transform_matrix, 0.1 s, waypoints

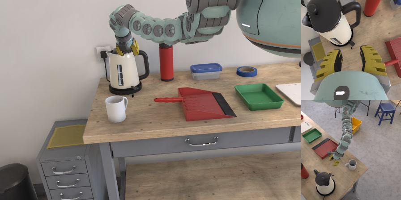R 494 -497 248, -12 -54 -83, -98 21 0, 43. Camera 436 721 593, -2 -90 -44, -100 5 -7
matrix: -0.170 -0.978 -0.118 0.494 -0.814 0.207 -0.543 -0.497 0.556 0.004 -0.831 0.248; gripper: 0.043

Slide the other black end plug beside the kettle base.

matrix: -0.180 -0.976 -0.121 0.494 -0.815 0.217 -0.537 -0.496 0.551 0.002 -0.835 0.236; gripper: 0.042
